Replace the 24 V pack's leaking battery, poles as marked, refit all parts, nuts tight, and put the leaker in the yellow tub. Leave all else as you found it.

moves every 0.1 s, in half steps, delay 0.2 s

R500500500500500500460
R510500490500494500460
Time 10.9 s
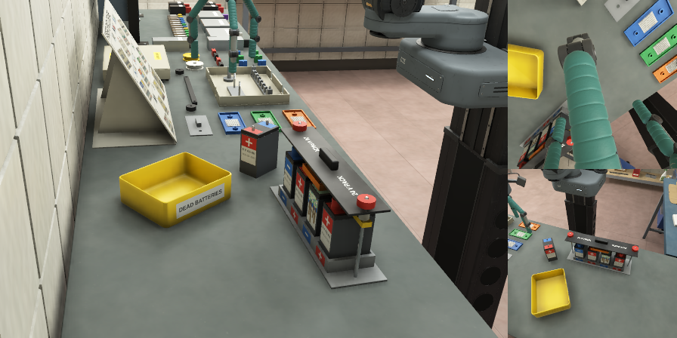C526 R489585546500600500479500598128e542489560

R527502473500482500460
R547504450500474500460
R563504433500474500460
R575506424500474500460
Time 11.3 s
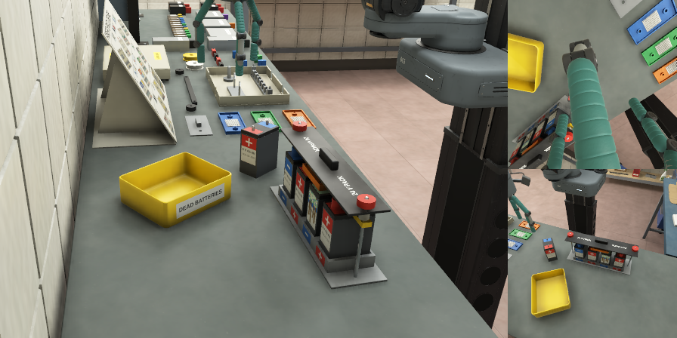C526 R495585541500600500468500595108e546487558

R577506421500474500460
R577506421501472498460
R576504422501474498460
R567506431500474497500
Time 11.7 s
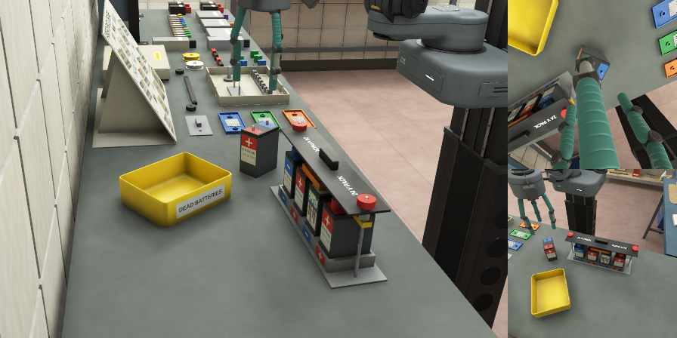C526 R512586524499600500449499586072e557484550

R557510440498474499500
R539516460498476499500
R523524477498480499500
R510522490500486497500
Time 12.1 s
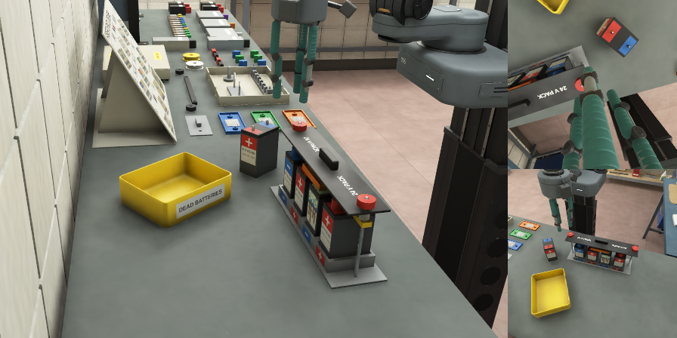C526 R525589511499600500433499575041e562483544

hold
hold
hold
R502514497
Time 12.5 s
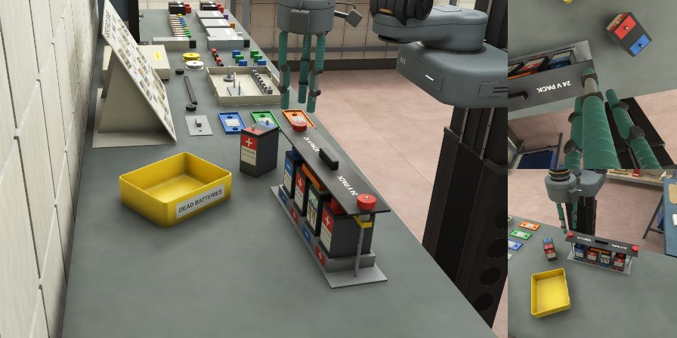C526 R526591510500600500429500570041e561484543

R503528492
R503534492
R502532497
R503528500
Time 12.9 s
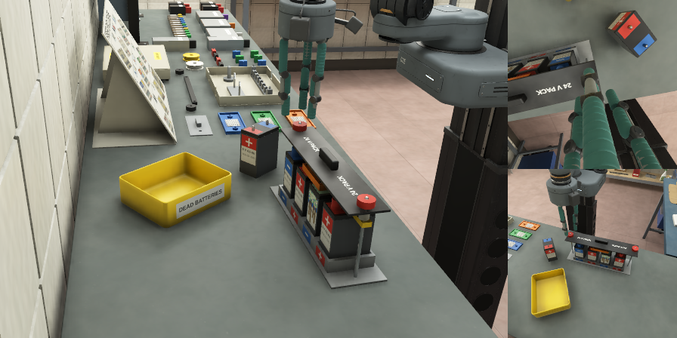C526 R527596509500600500429500570041e559485540

R500522500499502502500
R500512500499522502500
R500502500500546500500
R500498500500574500500
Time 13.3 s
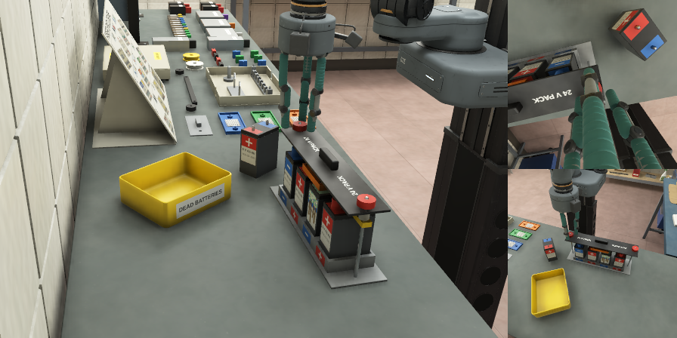C526 R527601509500600500434500575041e557486538

R500500500500596500500
R500500500500604500500
R500500500502606501500
R500500500502606501500
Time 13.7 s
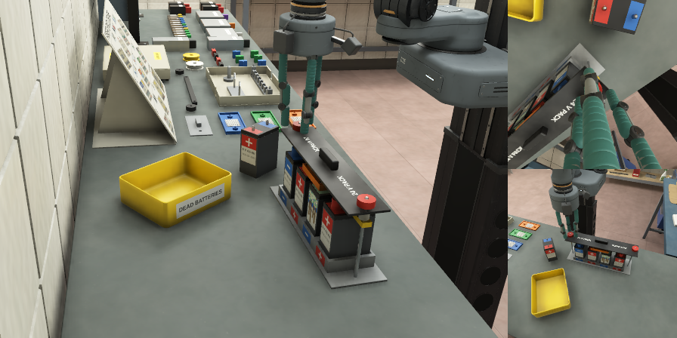C526 R527601509500600500494500600041e558486536

R501500498500606500500
R500500500500606500500
R500500500500606500500
R500500500500604500500
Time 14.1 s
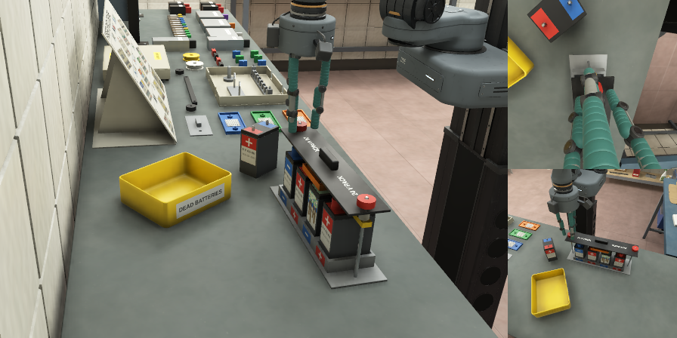C526 R527601509500600500569500572041e560486534

R500500500502604501500
R500500500502608501500
R501500498500606500500
R500500500500606500500
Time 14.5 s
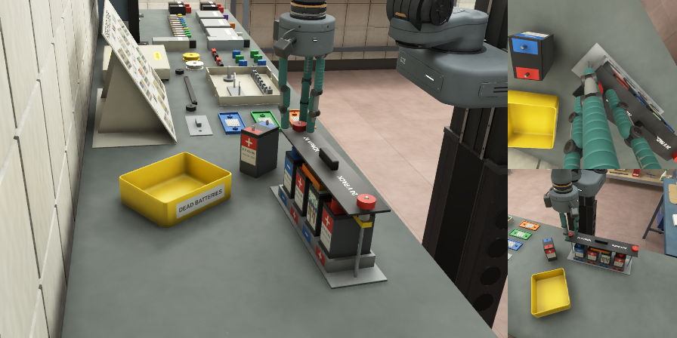C526 R527601509500600500600500501041e562486532

R500500500501602498500
R500500500503582500500
R500500500502560501500
R500500500500532500500
